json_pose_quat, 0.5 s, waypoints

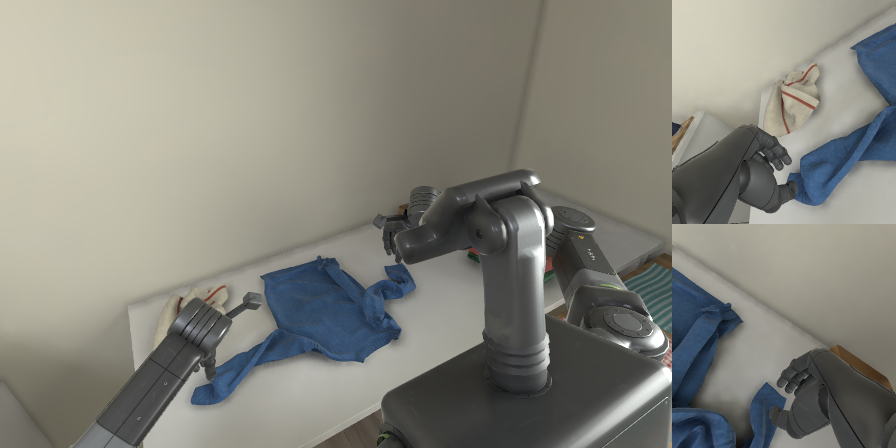R 616 -205 68, -1 1 -100, 99 -15 -1, 26, tips 15 26 124, 21 67 125, 4 67 125, -12 68 122, -27 70 110. L 494 322 68, 0 0 -100, -95 -30 0, 22, tips 15 -29 124, 21 -65 126, 4 -65 125, -13 -66 122, -28 -68 109. Base. Camera -71 296 675, 77 -37 -51, -46 -89 -5
{"right": {"position": [0.616, -0.205, 0.068], "rotation": [0.004, -0.758, -0.652, 0.000], "gripper": 0.026, "thumb": [0.015, 0.026, 0.124], "index": [0.021, 0.067, 0.125], "middle": [0.004, 0.067, 0.125], "ring": [-0.012, 0.068, 0.122], "little": [-0.027, 0.070, 0.110]}, "left": {"position": [0.494, 0.322, 0.068], "rotation": [0.000, 0.807, -0.591, 0.002], "gripper": 0.022, "thumb": [0.015, -0.029, 0.124], "index": [0.021, -0.065, 0.126], "middle": [0.004, -0.065, 0.125], "ring": [-0.013, -0.066, 0.122], "little": [-0.028, -0.068, 0.109]}, "base": [0.000, 0.000, 0.000]}

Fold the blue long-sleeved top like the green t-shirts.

{"right": {"position": [0.621, -0.209, 0.024], "rotation": [0.000, -0.767, -0.642, -0.002], "middle": [0.004, 0.068, 0.125]}, "left": {"position": [0.487, 0.335, 0.025], "rotation": [0.001, 0.826, -0.563, 0.001], "gripper": 0.021, "ring": [-0.013, -0.065, 0.122]}}
